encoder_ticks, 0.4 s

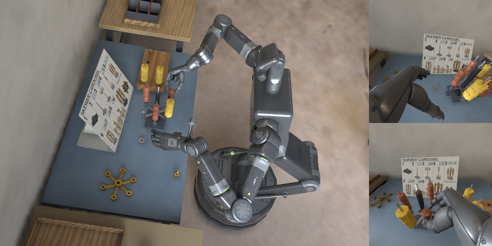R joints 101 48 -80 125 58 -64 109, 497 -45 217, 11 63 -77, 99 -17 0, 18, tips 16 23 125, 16 67 126, 6 45 62, -10 43 56, -22 42 51. L joints 49 68 -20 125 76 -63 71, 484 220 215, 12 -69 -72, -99 -17 0, 96, tips 15 12 123, 21 -106 124, 4 -106 125, -13 -107 122, -28 -104 102. Torso joints 184. Base. Camera 463 1163 1626, -3 -58 -81, -99 -11 11
3203,2589,1140,3476,2703,1314,3286,18,16,23,125,16,67,126,6,45,62,-10,43,56,-22,42,51,2607,2823,1819,3472,2915,1328,2858,96,15,12,123,21,-106,124,4,-106,125,-13,-107,122,-28,-104,102,184,0,0,2048

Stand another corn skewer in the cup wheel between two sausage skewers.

3205,2712,1156,3478,2781,1359,3176,24,16,20,125,15,73,125,6,44,72,-10,41,62,-22,41,57,2606,2823,1818,3471,2915,1328,2857,96,15,12,123,21,-106,124,4,-106,125,-13,-107,122,-28,-104,102,184,0,0,2048
